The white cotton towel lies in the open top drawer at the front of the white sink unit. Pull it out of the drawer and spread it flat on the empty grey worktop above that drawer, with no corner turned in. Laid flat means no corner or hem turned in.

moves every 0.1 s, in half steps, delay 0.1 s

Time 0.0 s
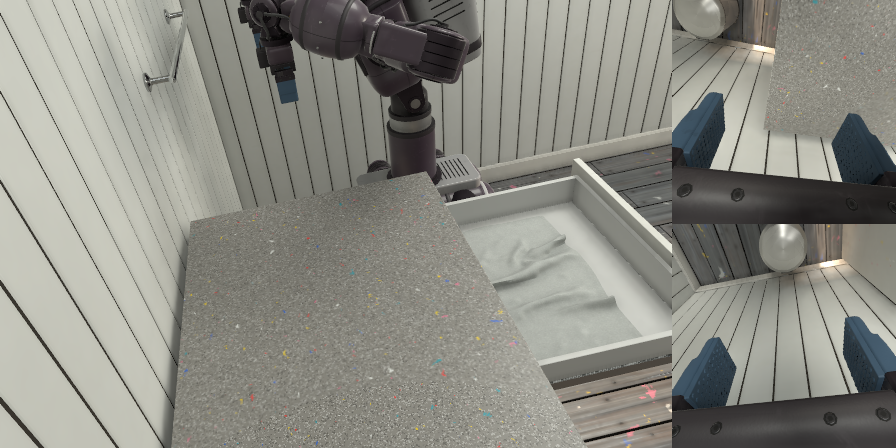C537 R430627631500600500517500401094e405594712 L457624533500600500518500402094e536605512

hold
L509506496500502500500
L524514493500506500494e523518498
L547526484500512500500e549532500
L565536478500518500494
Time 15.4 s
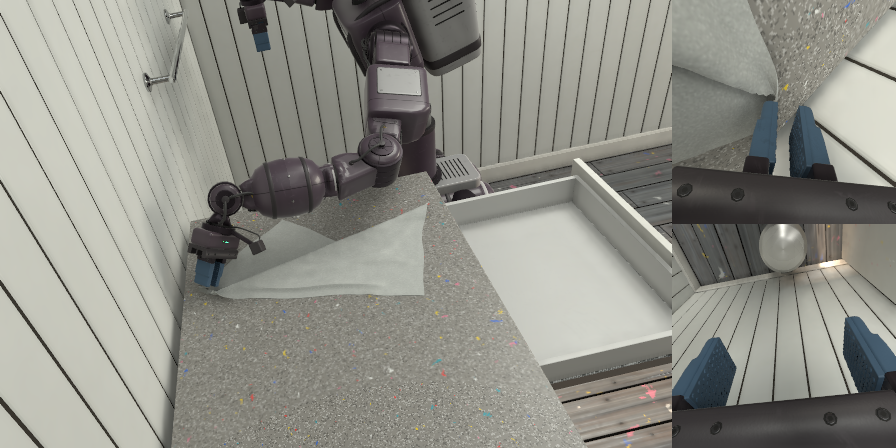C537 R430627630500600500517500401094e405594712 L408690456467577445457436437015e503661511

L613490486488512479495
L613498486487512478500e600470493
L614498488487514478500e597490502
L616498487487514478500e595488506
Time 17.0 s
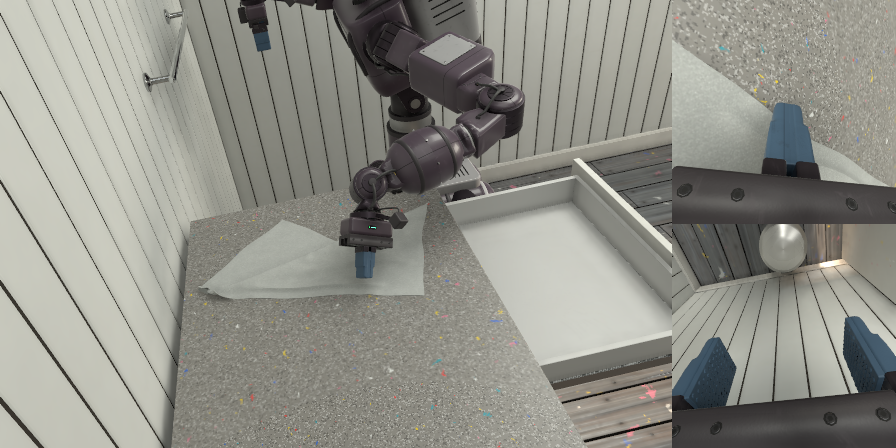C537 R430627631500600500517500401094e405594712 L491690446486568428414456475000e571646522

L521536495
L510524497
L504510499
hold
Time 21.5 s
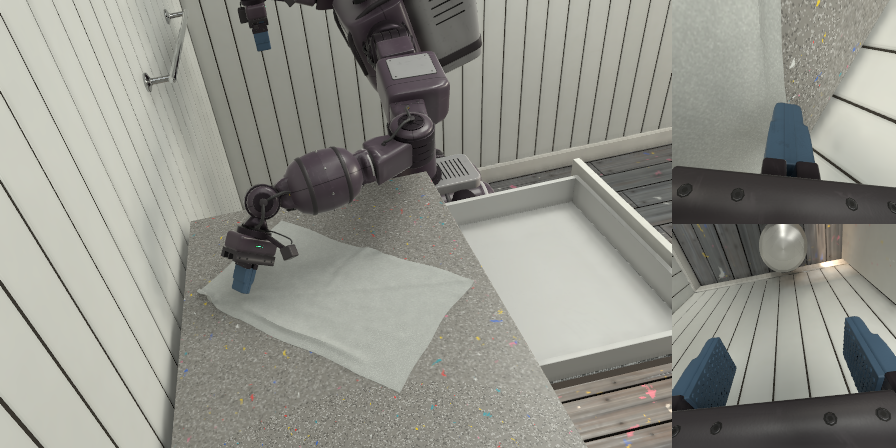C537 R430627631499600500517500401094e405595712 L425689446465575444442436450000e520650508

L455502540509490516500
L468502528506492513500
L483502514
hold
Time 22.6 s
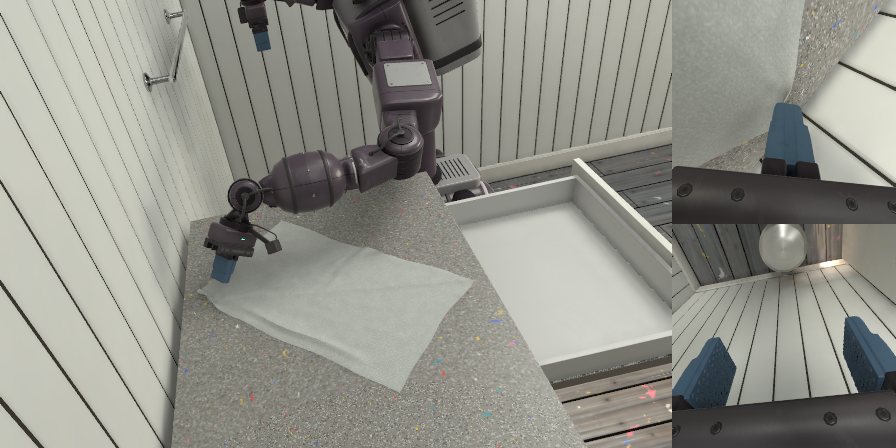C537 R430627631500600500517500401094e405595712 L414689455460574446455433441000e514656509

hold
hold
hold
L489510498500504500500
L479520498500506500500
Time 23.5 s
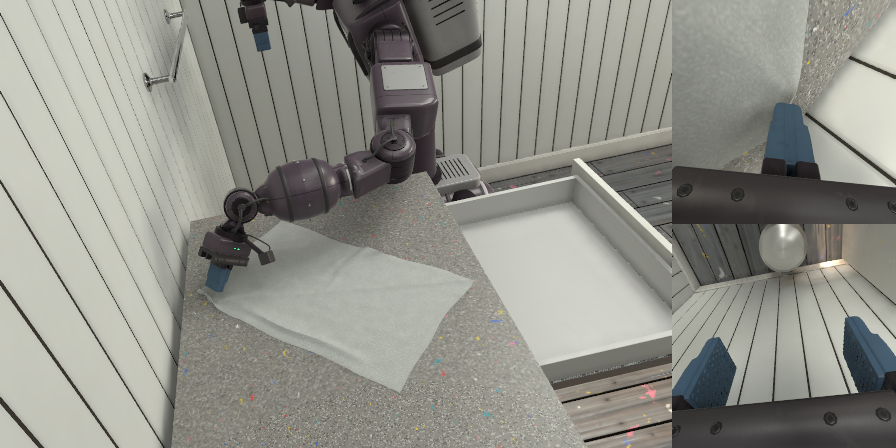C537 R430628630500600500517500401094e405595712 L409694454457574449452433444000e509660510

L479508481
L482508481
L486508483
L489508488
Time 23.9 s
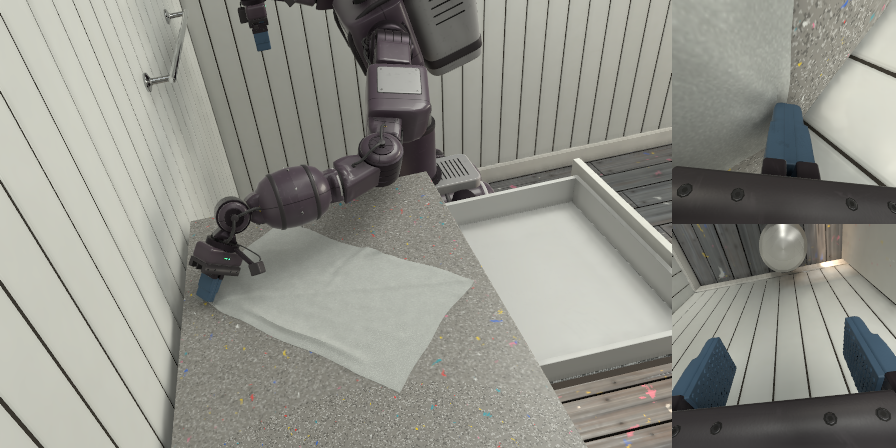C537 R430627631499600500517500401094e405595712 L404696450456574449451433444000e502661511

L494506492
L498506497
hold
hold
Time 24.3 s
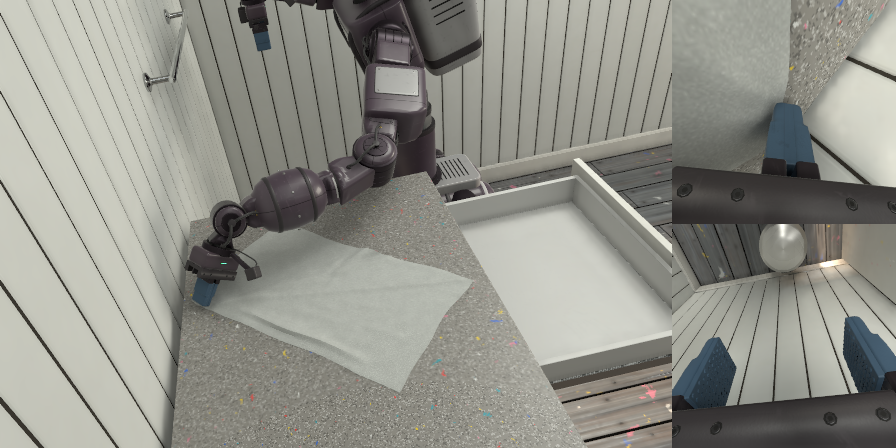C537 R430627631500600500517500401094e405595712 L403697448456574449451433444000e500662512

L503488505
L510470510502500499511
L519442523503498500500
L531428537504498499537
L544426555506494498500
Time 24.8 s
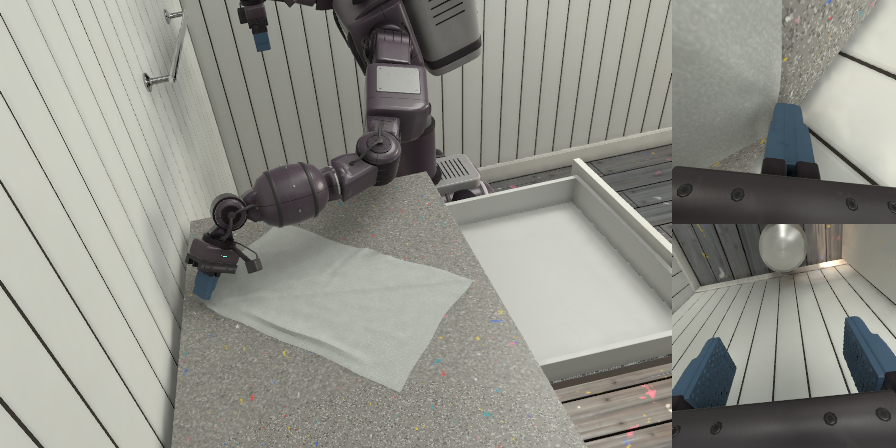C537 R430627630500600500517500401094e405595712 L404691450456575450451433443000e503659511

L553436568509492496540
L559440576512492496540
L559440576512492496540
L556444573511492495535
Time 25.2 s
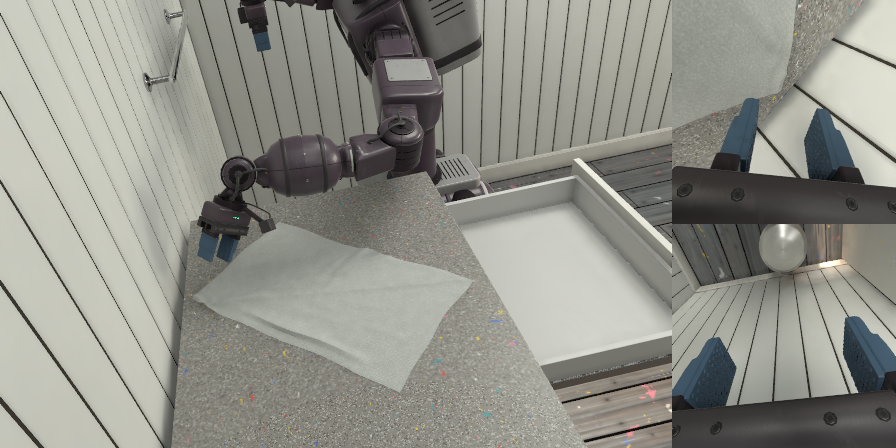C537 R430627630500600500517500401094e405595712 L414678463460578452453437438049e516649507

L552450566511492495530e545472498
L540462550509494496500e532486500
L529474534508494497500
L514486517
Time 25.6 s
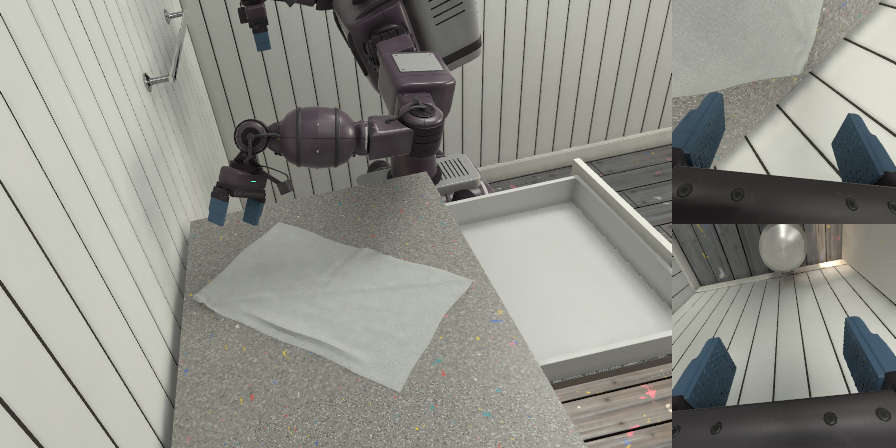C537 R430628631500600500516500401094e405595712 L425667476464582455455443431094e526643507

hold
hold
hold
hold
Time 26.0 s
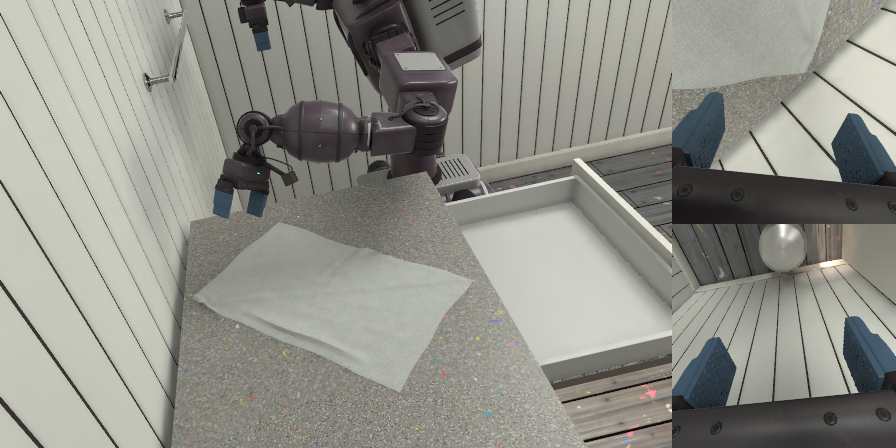C537 R430627630500600500517500401094e405595712 L426666478466583456456444429094e527643507

L501498502
hold
hold
hold
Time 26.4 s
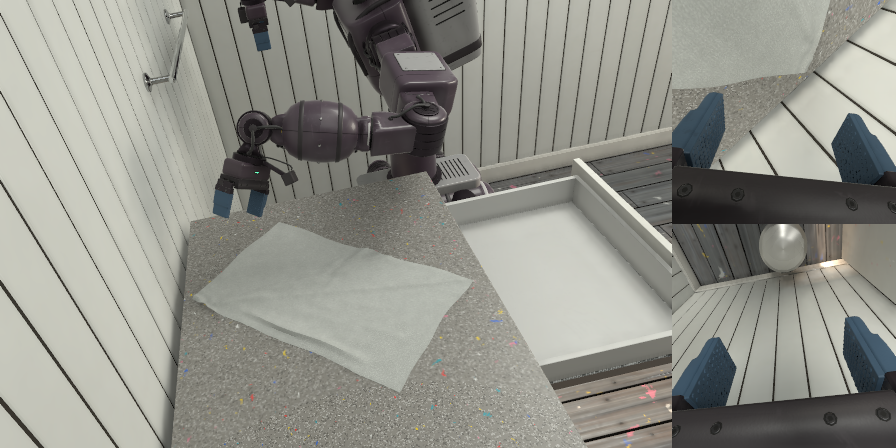C537 R430627631499600500517500401094e405595712 L426665478466583456456444429094e527643507

hold
hold
hold
hold
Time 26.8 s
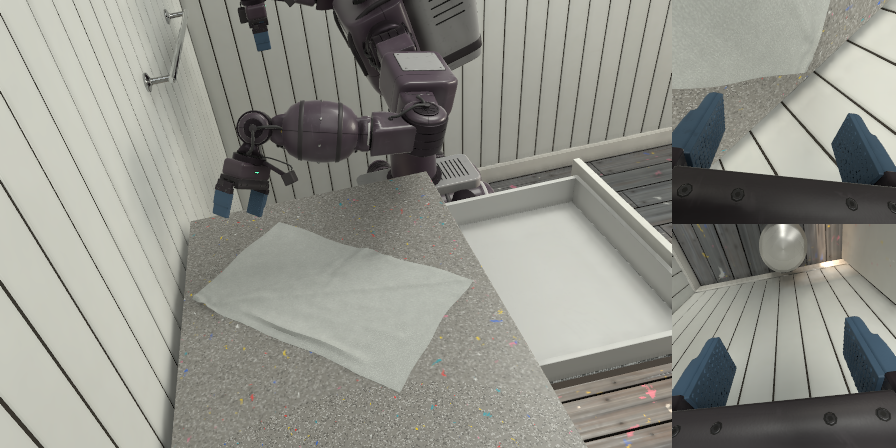C537 R430627631500600500517500401094e405595712 L426665478466583456456445429094e527643507

hold
hold
hold
hold
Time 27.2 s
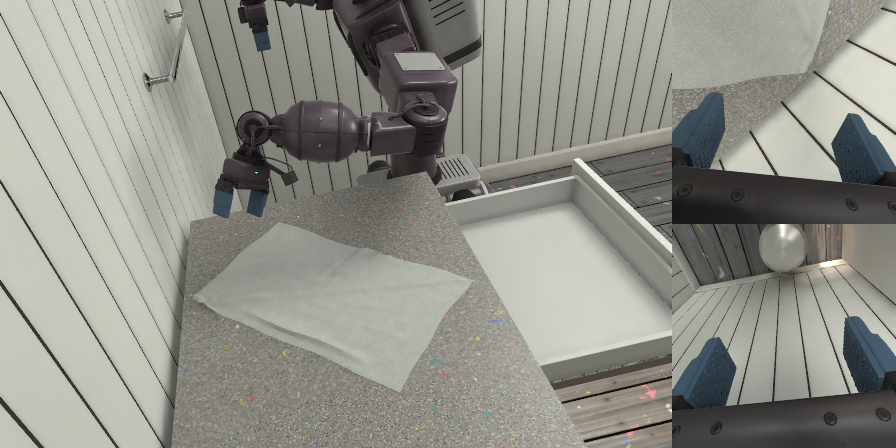C537 R430627631500600500517500401094e405595712 L426665478466583456456445429094e527643507

done
